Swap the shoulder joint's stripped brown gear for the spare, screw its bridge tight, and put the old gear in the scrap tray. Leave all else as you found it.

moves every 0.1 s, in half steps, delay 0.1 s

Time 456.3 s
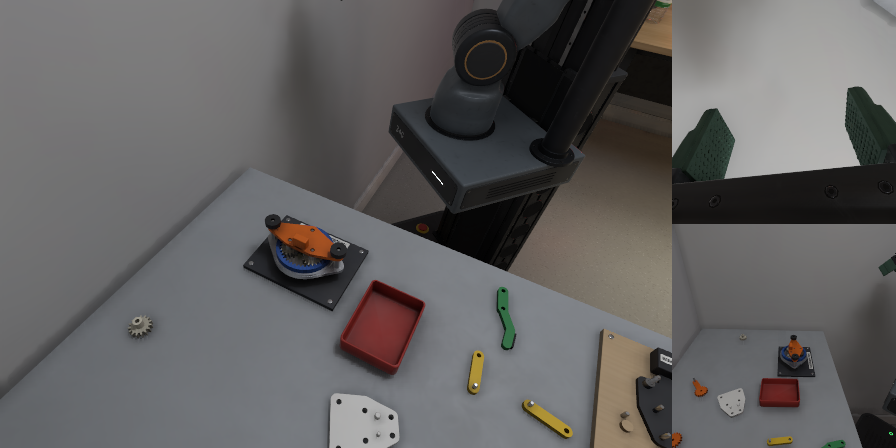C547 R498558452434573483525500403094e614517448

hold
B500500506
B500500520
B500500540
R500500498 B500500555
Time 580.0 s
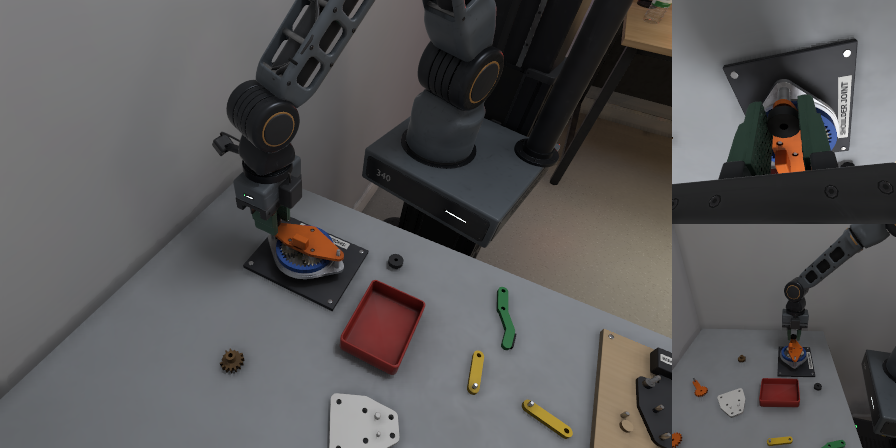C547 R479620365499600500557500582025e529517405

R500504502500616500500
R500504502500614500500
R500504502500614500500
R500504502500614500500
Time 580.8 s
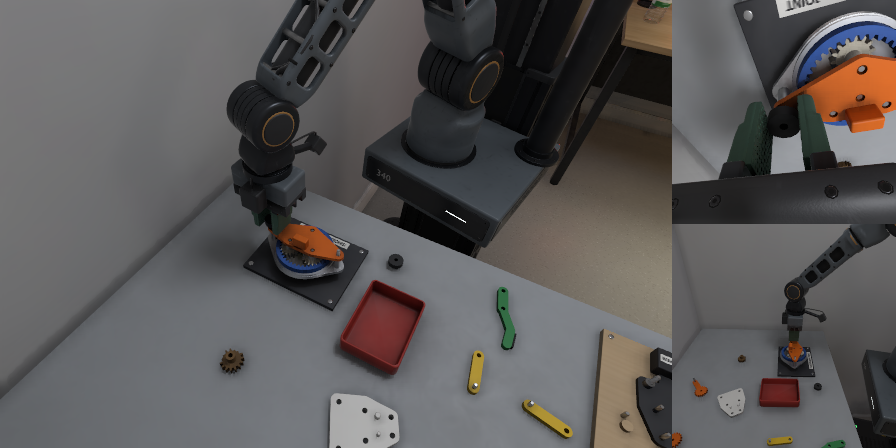C547 R479620365499600500580500440025e529517405

hold
hold
R500500500
hold
hold
hold
R500500500500500500514
R500500500500500500509
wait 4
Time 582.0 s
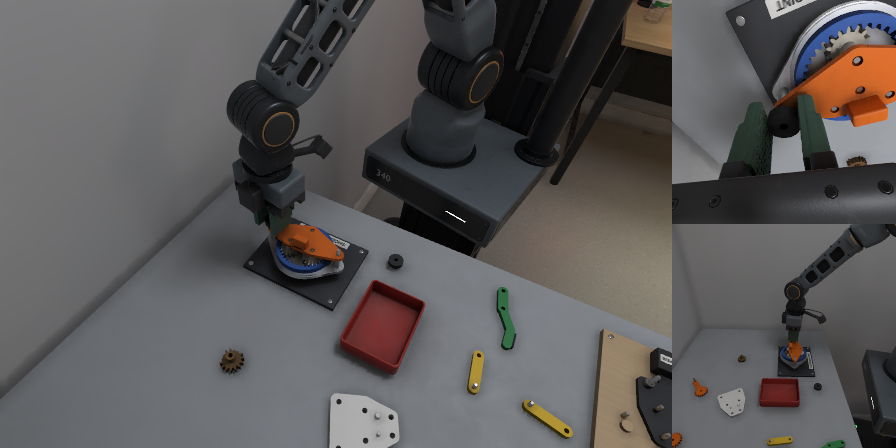C547 R479620365499600500579500438025e529517405

hold
hold
R500500500500484500500
R500502502500442500500
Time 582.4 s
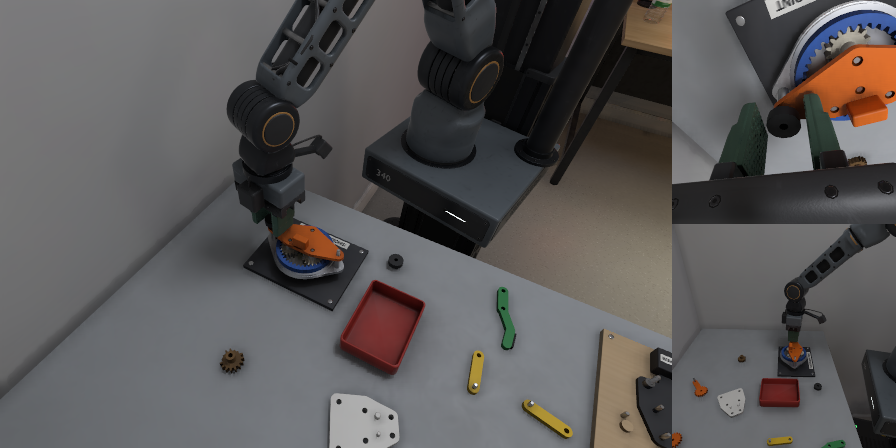C547 R479620365499600500579500439034e529517405

R500504502500404500500
R500504502500386500500
R500502500500384500500
R500500500500384500500
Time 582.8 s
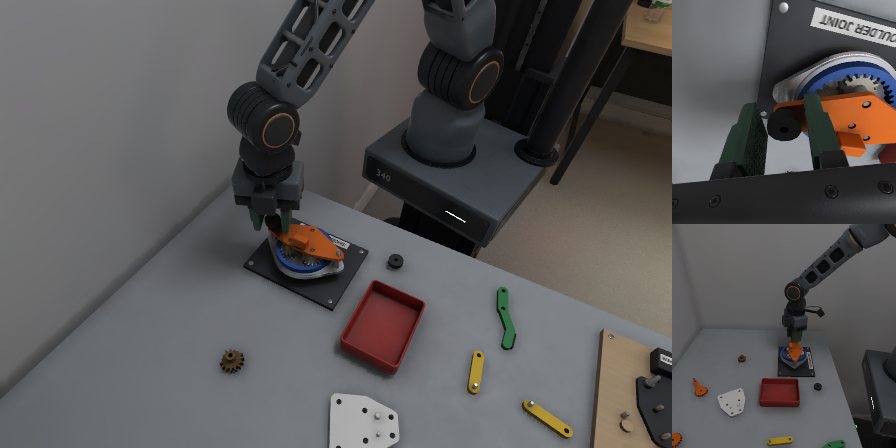C547 R479621366499600500599501512034e529517405

R500500500500384500500
R500500500500384500500
R500500500500384500500
R500498500500384500500
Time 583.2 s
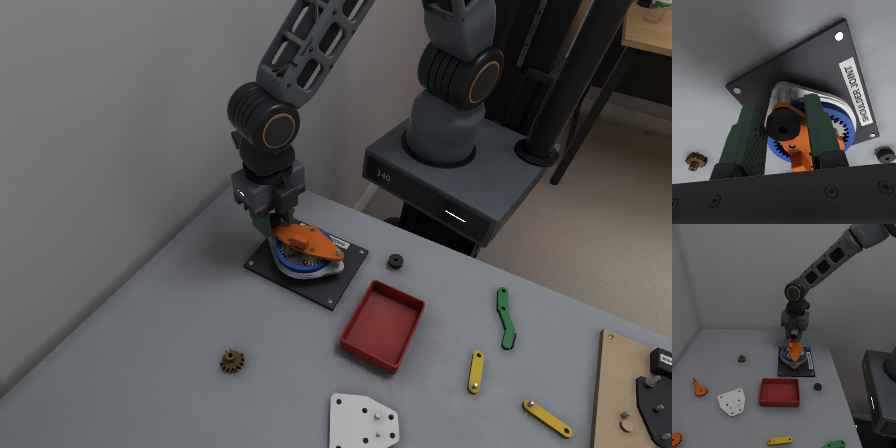C547 R479621366499600500566500575034e529517405

R500498500500384500500
R500500500500384498500
R500502500500384498500
R500500500500386500500
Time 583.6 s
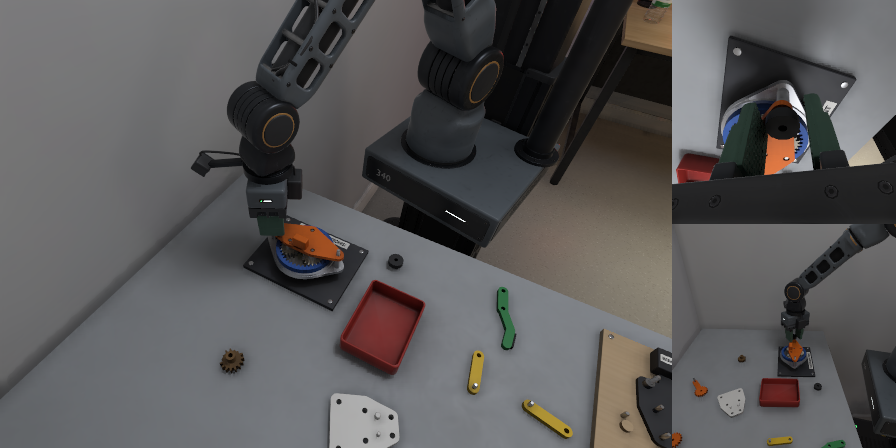C547 R479621366500600500488500599034e529517405

R500500500500386500500
R500500500500384500500
R500500500500384500500
R500500500500384500500
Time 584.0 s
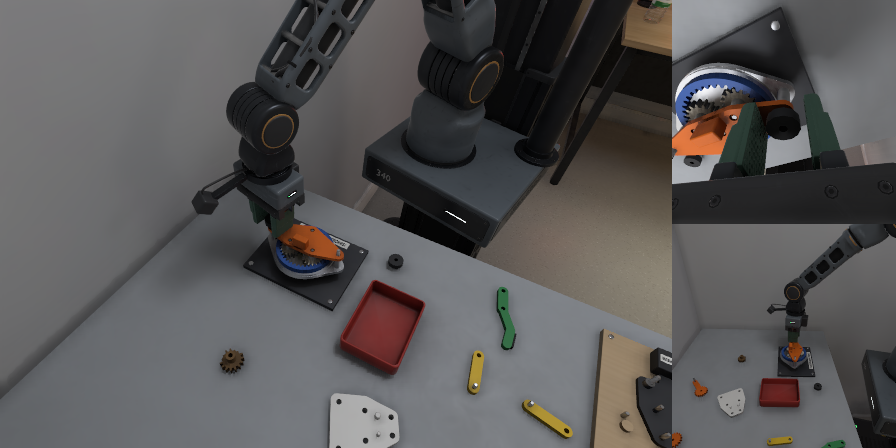C547 R479621366500600500413499550034e529517405

R500500500500384500500
R498500500500384500500
R500500500500384500500
R500500500500384500500
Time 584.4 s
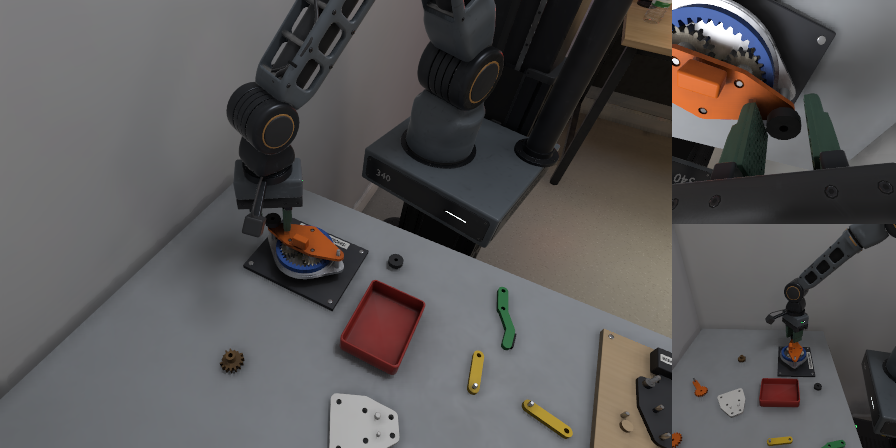C547 R479621366499600501405499470034e529517405

R500500500500384500500
R500500500500384500500
R500500500500384500500
R500500500500384500500
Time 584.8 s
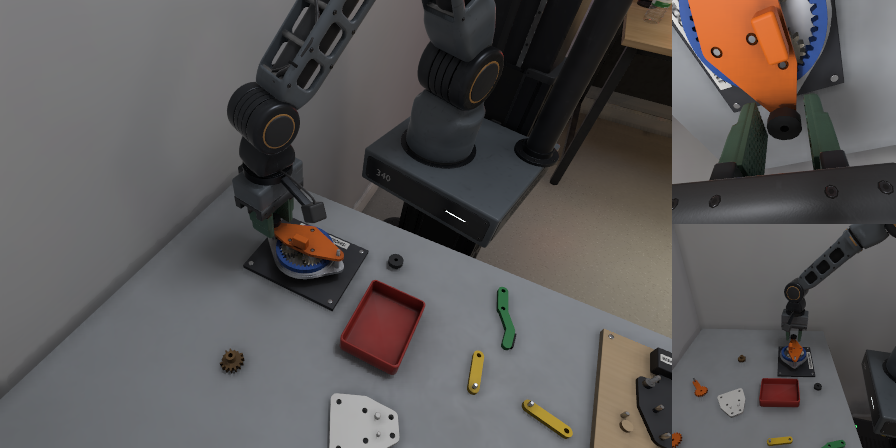C547 R479621366499600500449500414034e529517405

R500500500500384500500
R500500500500384500500
R500500500500402500500
R500498500500444500500
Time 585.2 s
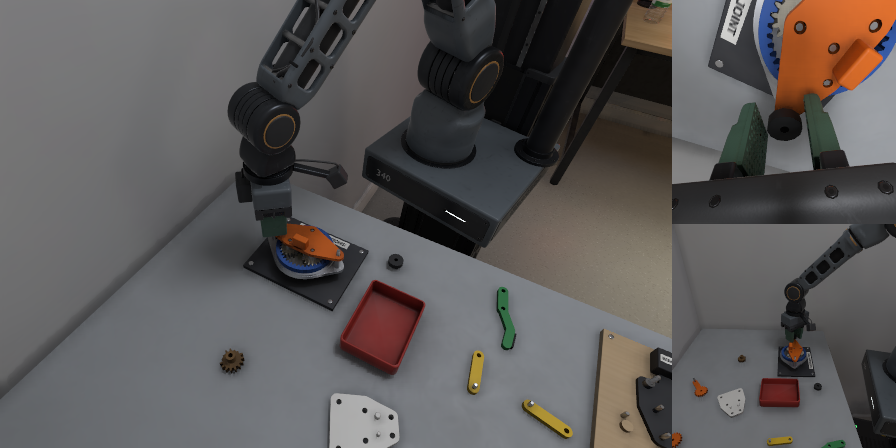C547 R479621366499600500529501404034e529517405

hold
hold
hold
R498500500500502498485
R498498500
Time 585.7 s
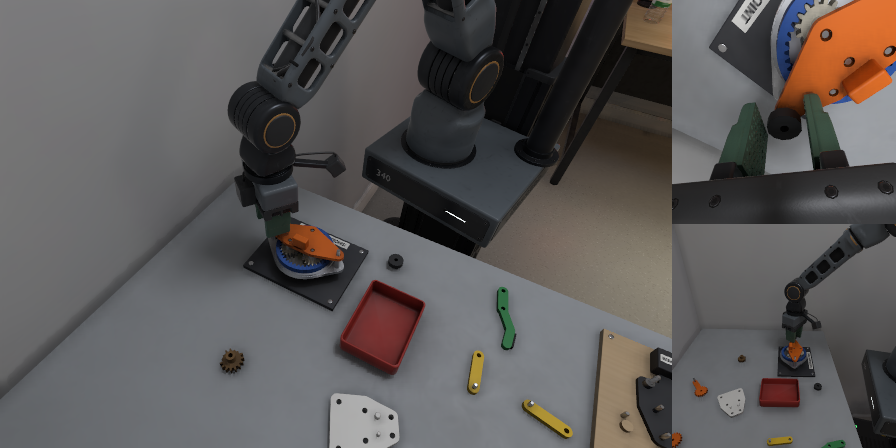C547 R479621366499600500543501410034e529517405

R498498500500502500500
R500498500500510502500
R500500502500548500500
R500500502500588500500
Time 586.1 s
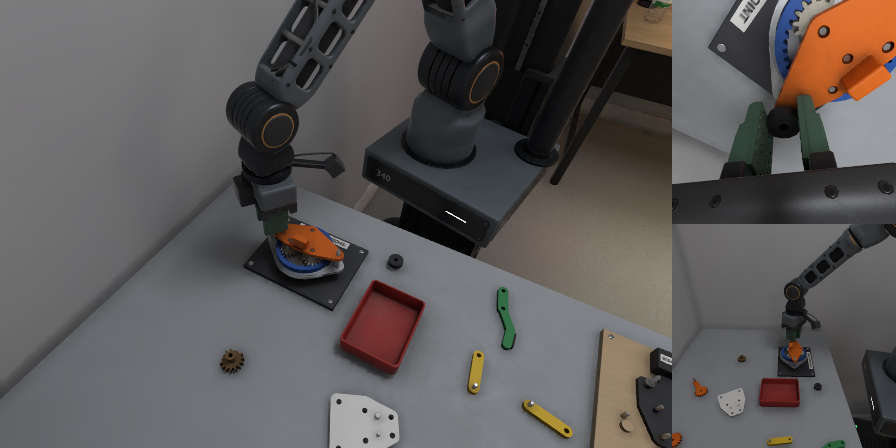C547 R479620365499600500537501407024e529517405

R500500502500612500493
R500500502500616500504
R500500500500616500500
R500500500500616500500
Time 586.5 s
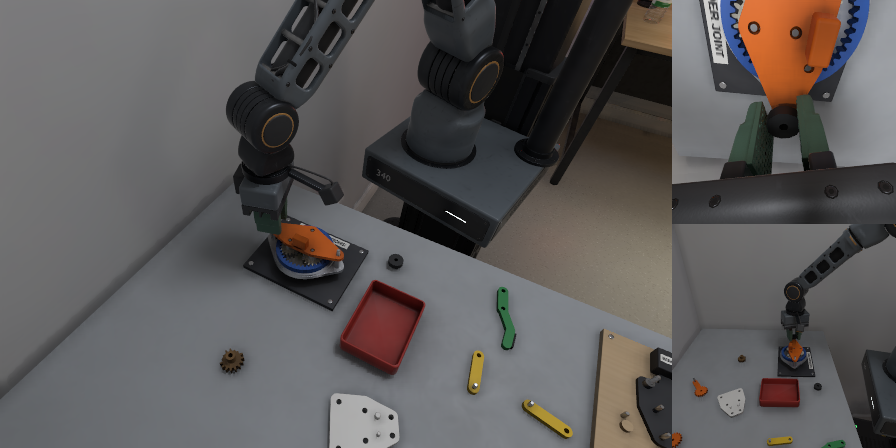C547 R479620366499600500470500404023e529517405

R500500500500616500500
R500500500500614500500
R500500500500614500500
R500500500500616500500
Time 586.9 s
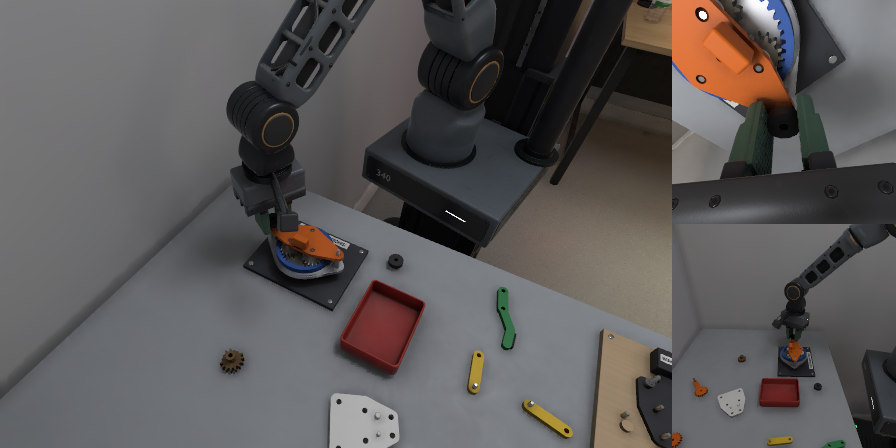C547 R479621366499600500406499467023e529517405

R498500500500616500500
R498500500500616500500
R498500500500616500500
R498500500502616500500
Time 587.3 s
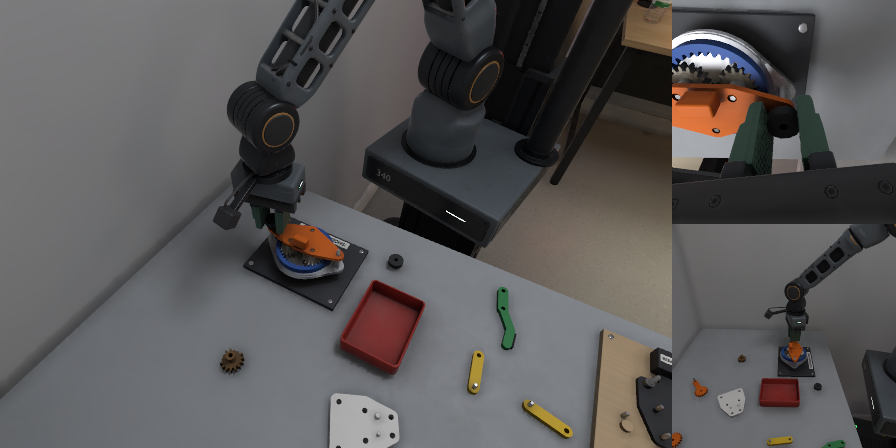C547 R479621366500600500412500547023e529517405

R498500500502614500500
R498500500500614500500
R496500500500616500500
R496500500502616500500
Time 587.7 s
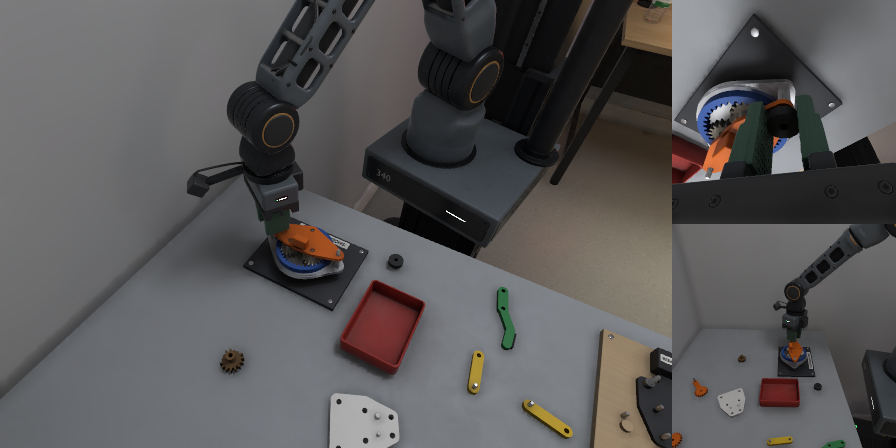C547 R479621366500600500475500597023e529517405

R496500500502616500500
R496500502502616500500
R496500502500616500500
R498500502500614500500
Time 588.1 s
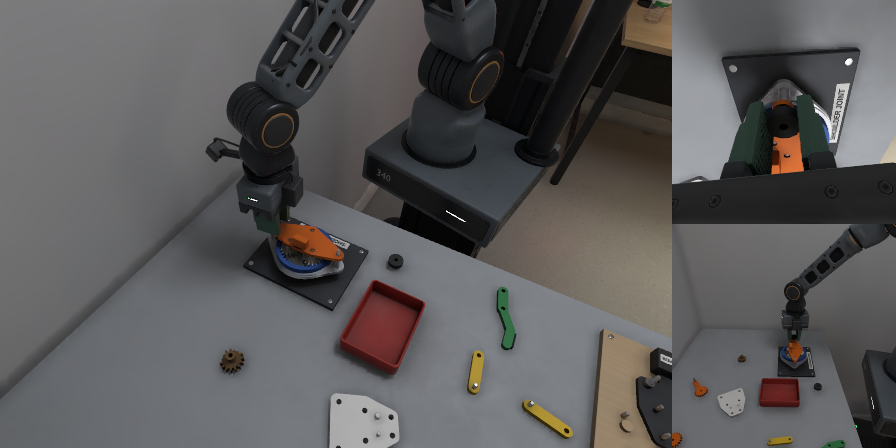C547 R479621365500600500546500589023e529517405

R498500502502614500500
R498500502502616500500
R498500502502616500500
R498500502500616500500
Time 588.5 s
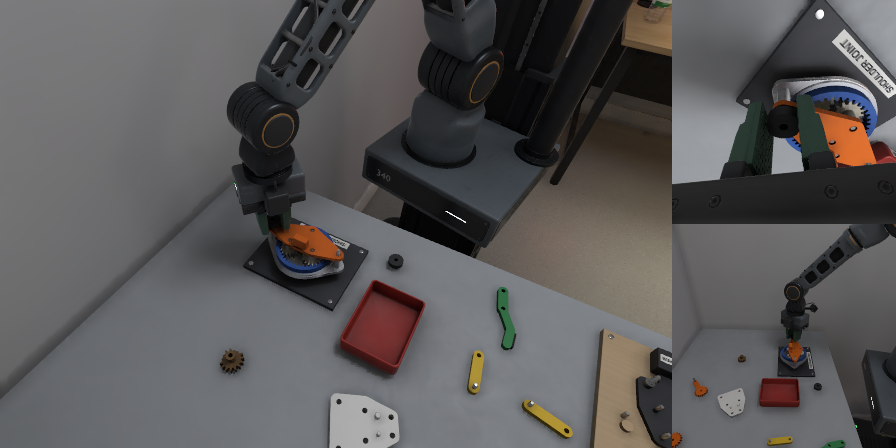C547 R479621365500600500599501516023e529517405

R498500504500614500500
R498500504502608500500
R500500502500570500500
hold
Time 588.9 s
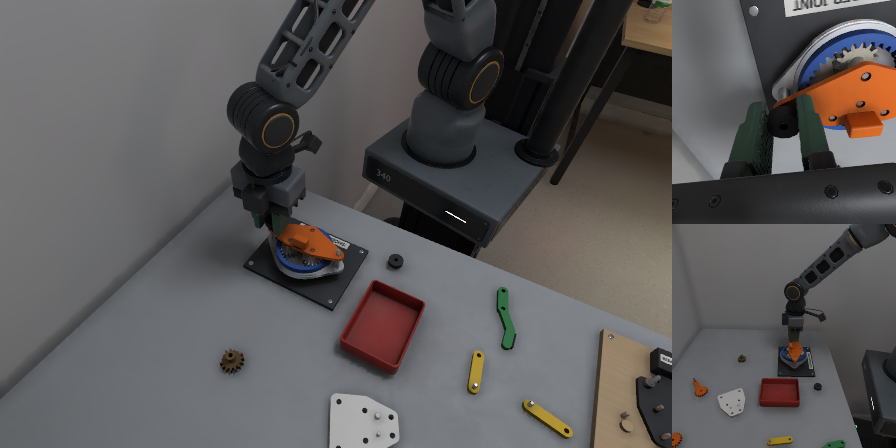C547 R479621365499600500582500442023e529517405

R500500502
hold
R500500500500500500500
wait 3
R500500500500500500514
R500500500500500500511
hold
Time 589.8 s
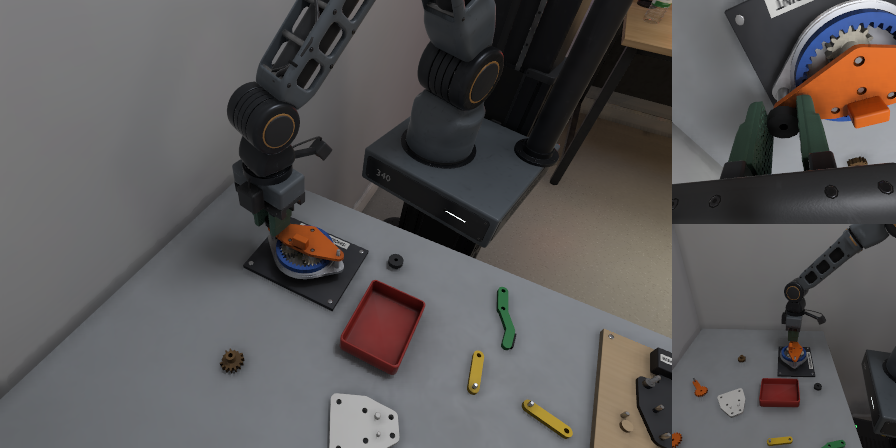C547 R479621365499600500579501438023e529517405

hold
hold
hold
R500500500500496500500
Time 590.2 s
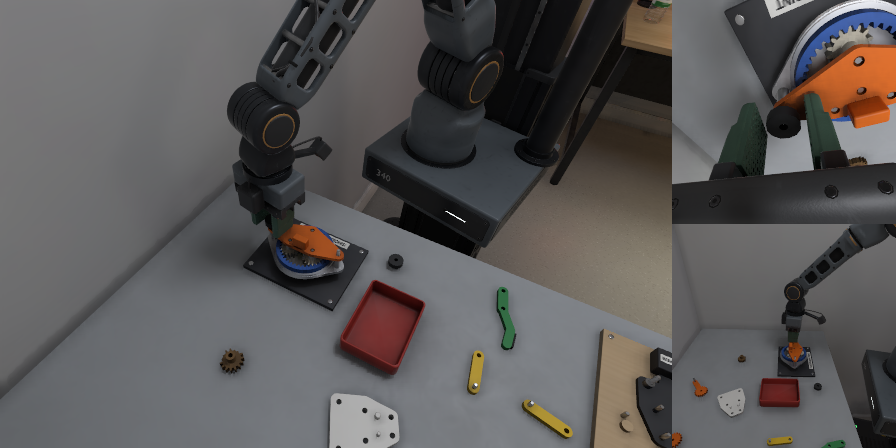C547 R479621365499600500579501438034e529517405

R500500502500462500500
R500500502500418498500
R500500502500392498500
R500500500500386500500
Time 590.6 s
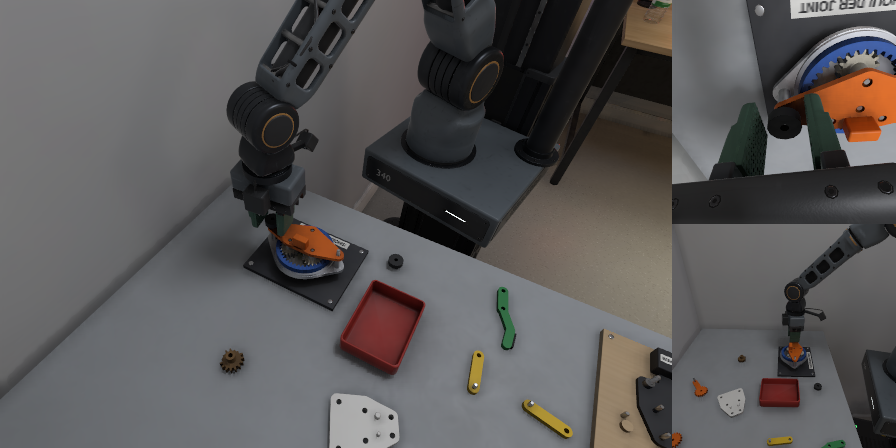C547 R479621366500600500596500472034e529517405

R500500500500384500500
R500500500500384500500
R500500500500384500500
R500500500500384500500
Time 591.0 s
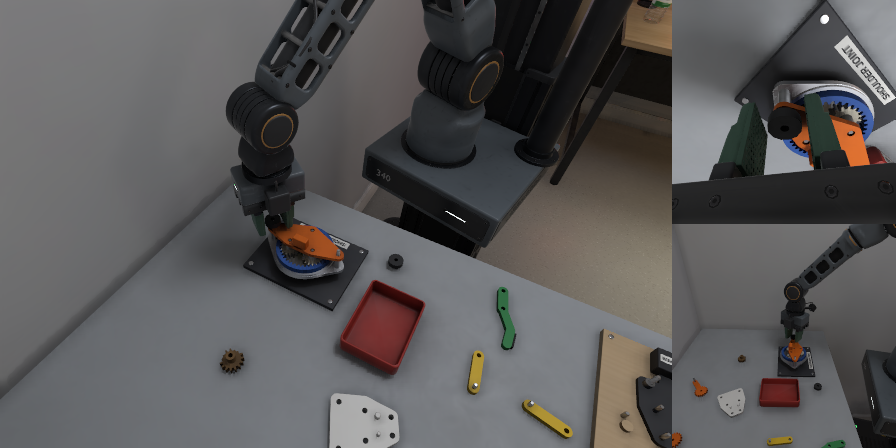C547 R479621366500600500586500552034e529517405

R500500500500384500500
R500500500500384500500
R500500500500384500500
R500498500500384500500
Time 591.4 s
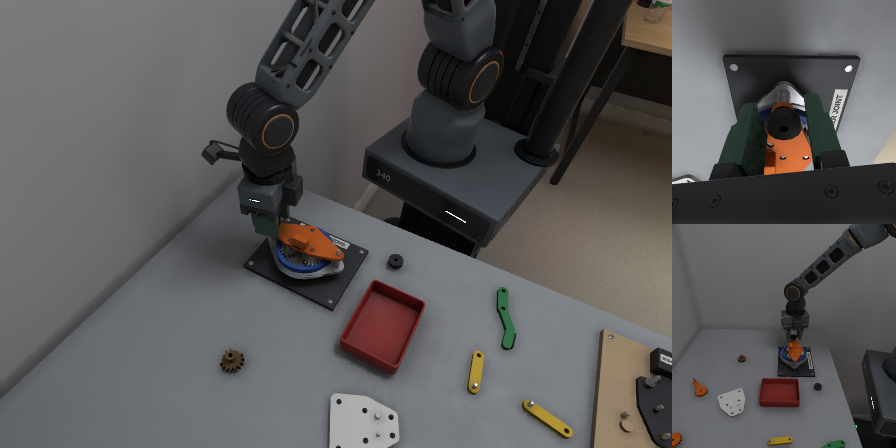C547 R479621366499600500508500600034e529517405

R500500500500386500500
R500500500500384498500
R500500500500384498500
R498500500500384500500
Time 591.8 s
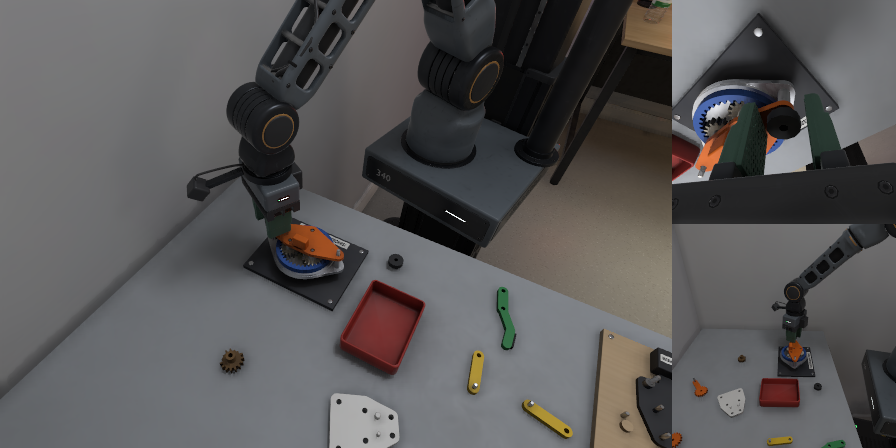C547 R479621365500600500432500573034e529517405

R500500502500384500500
R500500500500384500500
R500500500500384500500
R500500500500386500500
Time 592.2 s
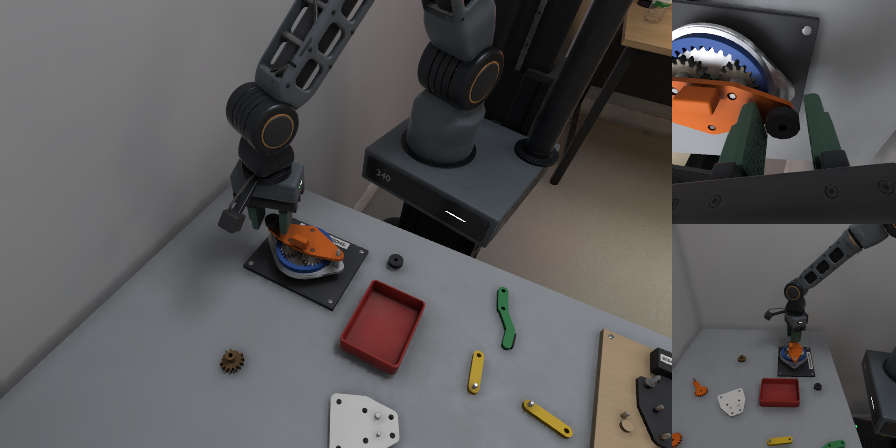C547 R479621366499600500400499499034e529517405

R500500500500386500500
R500500500500384500500
R500500500500384500500
R500500500500384500500
